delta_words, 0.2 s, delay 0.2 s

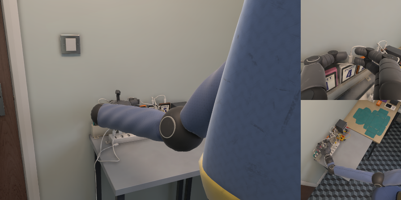R -103 437 1274, 20 12 97, 98 -5 -20, 17, tips 0 -20 158, 15 19 160, -15 19 160. Base. Camera 602, 1 31 95, 100 -4 0

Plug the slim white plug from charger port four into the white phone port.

R down 1 away 3 tipnear 2 ccw 22 tipleft 2 close 1t500500500i500500500m500500500 B500500500
